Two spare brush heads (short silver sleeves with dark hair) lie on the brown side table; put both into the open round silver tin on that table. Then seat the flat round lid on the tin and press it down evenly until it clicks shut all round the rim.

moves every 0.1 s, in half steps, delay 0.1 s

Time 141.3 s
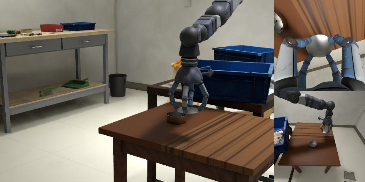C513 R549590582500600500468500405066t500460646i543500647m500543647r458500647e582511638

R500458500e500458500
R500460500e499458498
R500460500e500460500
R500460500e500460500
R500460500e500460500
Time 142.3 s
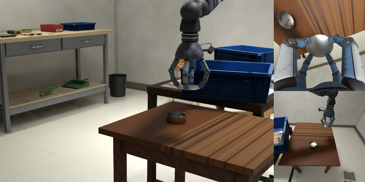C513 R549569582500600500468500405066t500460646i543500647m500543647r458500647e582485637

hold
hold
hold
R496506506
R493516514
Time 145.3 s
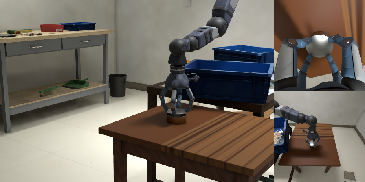C513 R544606630500600500468500405066t500460646i543500647m500543647r458500647e591525674

R500510500
R500508500
R500506500
R500504500
R500504500
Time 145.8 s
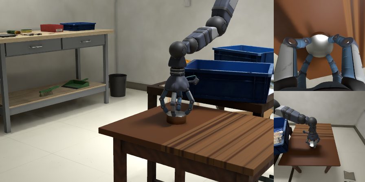C513 R544608630500600500468500405066t500460646i543500647m500543647r458500647e590525674

R500506500
R500508500
R501510502
R501510502
hold
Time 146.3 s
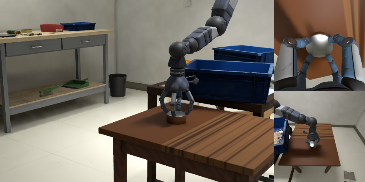C513 R544608630500600500468500405066t500460646i544499647m500542646r458499646e590524673

hold
Rt500506499i490501498m500491498r509501498
Rt500496500i500501500m500501500r499501500
R501506502t500486500i510501500m500512500r488501500
Rt500483500i514501500m500516500r484501500
R501502502t500483500i516501500m500516500r484501500
Rt500492500i510501500m500508500r491500500
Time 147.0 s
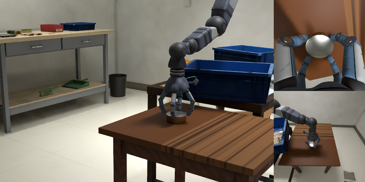C513 R544609630500600500468500405096t500444646i555500647m500555647r445500647e590524673

R500492500t500498500i503500500r497500500
R500486500
R495480494493500508500t500501500
R490478487484500517500i499500500
R487478486474500525500
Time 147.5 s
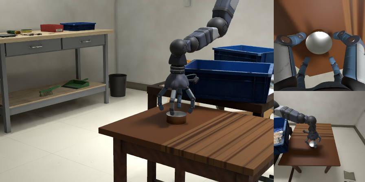C513 R543605628494600494468492406100t500442646i559500647m500558647r442500647e594527677

R482476484467500533500
R485474487466500536500
R491470491464500537500
R495466494462500538500
R501466502462500538500
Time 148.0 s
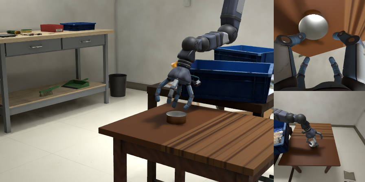C513 R538596624462585464477454414100t500442646i558500647m500558647r442500647e610535693

R509464509463500539500
R517458516464500537500
R529444528471500532500
R537432536478500524500
R539436535
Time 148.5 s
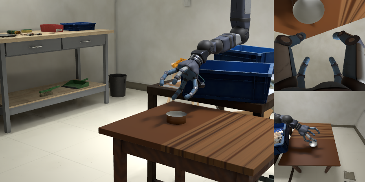C513 R544581630441557443495427431100t500442646i558500647m500558647r442500647e629536711

R532446531498500501500
R521462521501500497500
R513478514
R505490506502500499500
hold
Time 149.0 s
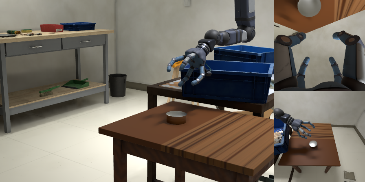C513 R549572635441557444495427431100t500442646i558500647m500558647r442500647e635535716

hold
hold
hold
hold
hold
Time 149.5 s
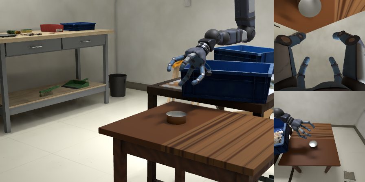C513 R549572635441558444495428431100t500442646i558500647m500558647r442500647e635535716

hold
hold
hold
hold
hold
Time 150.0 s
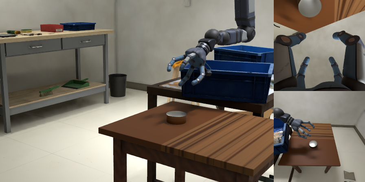C513 R549572635441558444495428431100t500442646i558500647m500558647r442500647e635535716

done
